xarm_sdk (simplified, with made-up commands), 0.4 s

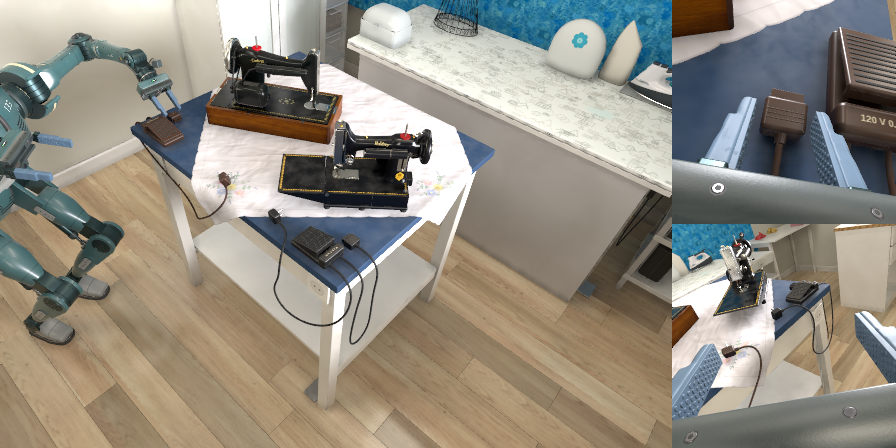R 510 -203 1161, 96 24 -15, 24 -97 -2, 110. L 461 362 934, 70 -39 -60, -49 -87 0, 45. Base. Camera 1313 -902 1886, -13 68 -73, 97 23 5
right.set_servo_cartesian([509.8, -202.7, 1161.0, -173.8, -81.3, 7.5])
right.set_gripper_position(850)
left.set_servo_cartesian([461.5, 361.9, 933.9, -179.8, -53.2, -29.3])
left.set_gripper_position(350)
base.move(0.0, 0.0, 0.0)

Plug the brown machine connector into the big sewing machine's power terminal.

right.set_servo_cartesian([509.7, -202.7, 1161.0, -173.8, -81.3, 7.5])
left.set_servo_cartesian([467.6, 358.3, 920.5, -179.7, -53.2, -29.3])
